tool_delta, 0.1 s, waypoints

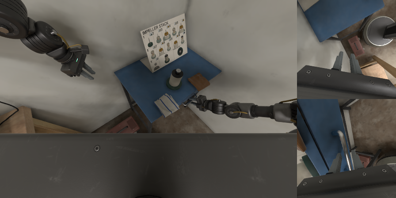R 346 715 364, -42 71 57, 42 71 -57, 31. L -287 388 344, 21 97 15, -6 16 -99, 22. Base. Head 0 62. Camera 1440, 0 88 47, 100 0 0

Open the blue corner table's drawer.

R499500506500500499500 L500499500500500501500 B500500499 E503498
